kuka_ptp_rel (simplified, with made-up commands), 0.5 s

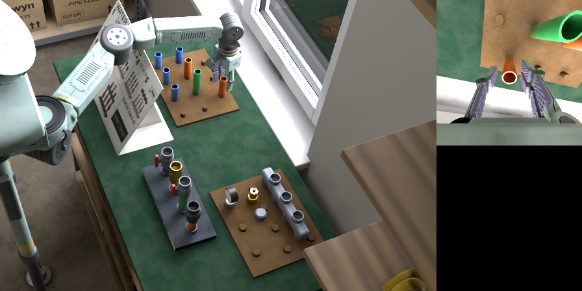R joints -45 100 102 55 75 86 157, 862 207 823, 0 0 -100, -24 97 0, 47. Torso joints 611. Base. Camera 121 -1113 2431, 30 53 -79, 91 -40 8

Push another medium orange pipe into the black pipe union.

PTP_REL {A1 0.06, A2 -0.04, A3 0.04, A4 -0.11, A5 0.01, A6 0.04, A7 0.05}
GRIP(5.5)
